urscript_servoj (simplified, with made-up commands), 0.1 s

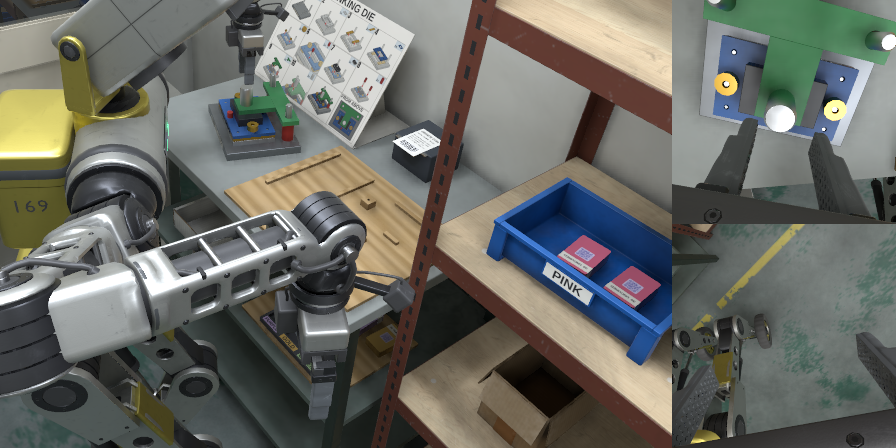R joints 25 119 -10 125 121 -88 25, 275 -375 317, 0 0 -100, 0 -100 0, 110. L joints 56 107 -69 96 97 -78 0, 271 583 163, -1 1 -100, 17 -99 -1, 42. Torso joints 393. Base. Camera 153 -895 985, 19 74 -65, 98 -16 10
right: servoj([0.4350, 2.0840, -0.1805, 2.1825, 2.1190, -1.5385, 0.4425])
right: rq_move(0)
left: servoj([0.9753, 1.8647, -1.1986, 1.6772, 1.7003, -1.3567, 0.0007])
left: rq_move(157)
set_torso([0.393])
set_base([0.000, 0.000, 0.0000])

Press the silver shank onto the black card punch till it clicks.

right: servoj([0.4362, 2.0839, -0.1819, 2.1827, 2.1188, -1.5384, 0.4420])
left: servoj([0.9960, 1.9552, -1.1526, 1.8228, 1.7273, -1.4066, 0.0697])
left: rq_move(118)
set_base([0.000, 0.000, 0.0003])
